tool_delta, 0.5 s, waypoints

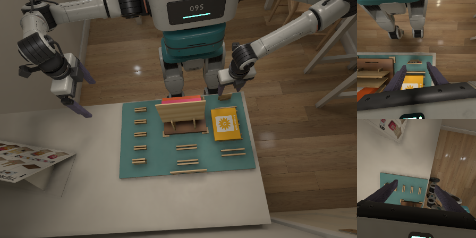R -377 624 345, 0 100 0, -7 0 100, 128. L 156 782 440, -2 99 11, 98 0 21, 70. Base. Camera 888, -7 93 37, 100 8 0

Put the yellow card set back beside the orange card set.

R500500500 L468521491499556434483 B500500500
